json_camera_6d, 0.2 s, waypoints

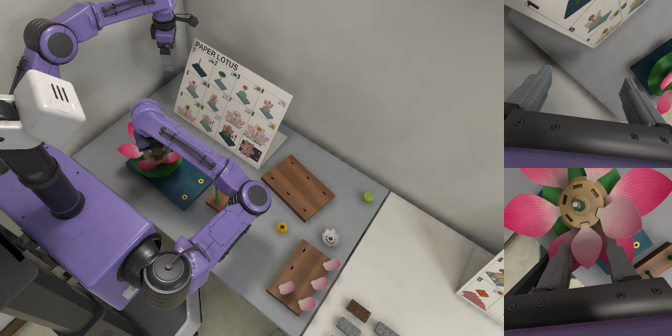R -291 -52 1070, -14 36 92, 93 -28 25, 48. L -276 -375 1181, -7 53 85, 0 85 -53, 94. Base. Camera 1085, 7 -52 -85
{"right": {"position": [-0.291, -0.052, 1.070], "rotation": [-0.349, -0.891, 0.291, 0.926, -0.281, 0.251], "gripper": 0.048}, "left": {"position": [-0.276, -0.375, 1.181], "rotation": [0.997, 0.039, 0.061, -0.001, 0.850, -0.527], "gripper": 0.094}, "base": [0.000, 0.000, 0.000]}

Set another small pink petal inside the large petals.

{"right": {"position": [-0.291, -0.056, 1.064], "rotation": [-0.349, -0.891, 0.290, 0.926, -0.281, 0.251], "gripper": 0.048}, "left": {"position": [-0.276, -0.375, 1.181], "rotation": [0.997, 0.039, 0.061, -0.001, 0.850, -0.527], "gripper": 0.094}, "base": [0.000, 0.000, 0.000]}
